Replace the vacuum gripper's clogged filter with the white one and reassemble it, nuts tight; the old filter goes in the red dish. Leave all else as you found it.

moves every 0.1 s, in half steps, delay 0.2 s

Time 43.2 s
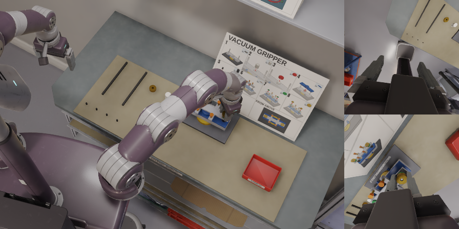C562 R565880452500600500565500424029e529776416 L415818464500600500597500475094e394720412

R500496503500384500500
R500496503500384500500
R499496502502384501500
R499496502502384501500
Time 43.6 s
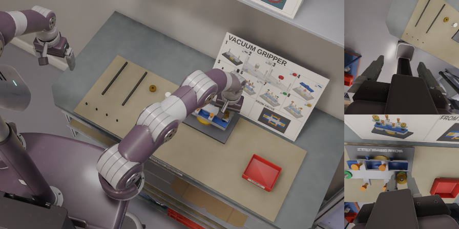C562 R565880452500600499600500504029e529776416 L415818464500600500597500475094e394720412

R499496502500384500500
R499496502500384500500
R499496502500384500500e503496505 Le500502500
R499496502499384502500
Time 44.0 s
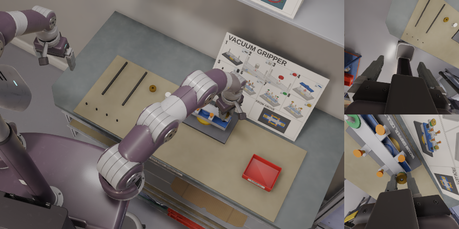C562 R565880452500600500559500581029e529775416 L415818464500600500597500475094e394720412

R497496500499384502500
R497496500500384500500
R497496500500392500500
R497496500500434500500
